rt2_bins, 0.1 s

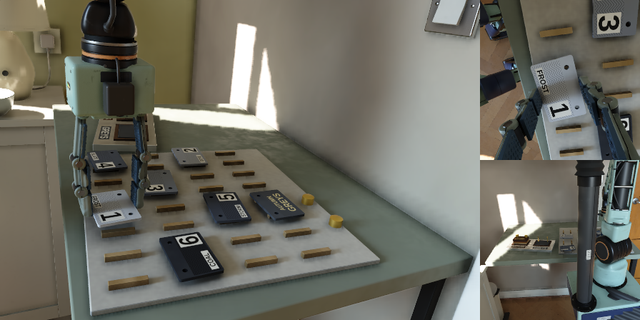R 313 -93 54, 0 0 -100, 100 -1 0, 55. Base. Camera 195 -588 319, 50 78 -37, 86 -50 11

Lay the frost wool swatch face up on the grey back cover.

0 132 141 137 128 128 126 164 128 128 128
